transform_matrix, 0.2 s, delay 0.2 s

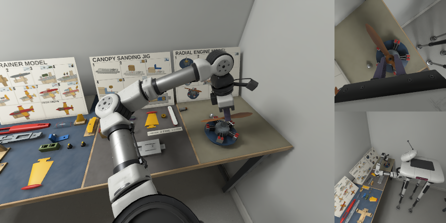R 555 -324 142, -15 -36 -92, -92 38 0, 23. Base. Head -11 43. Camera 251 -16 497, 72 -15 -68, -20 -98 0
matrix: -0.353 -0.923 -0.150 0.555 -0.849 0.384 -0.364 -0.324 0.394 -0.002 -0.919 0.142; gripper: 0.023
base: 0.000 0.000 0.000
head: -0.200 0.749

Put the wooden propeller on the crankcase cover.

matrix: -0.353 -0.924 -0.150 0.556 -0.849 0.383 -0.364 -0.323 0.394 -0.001 -0.919 0.131; gripper: 0.000
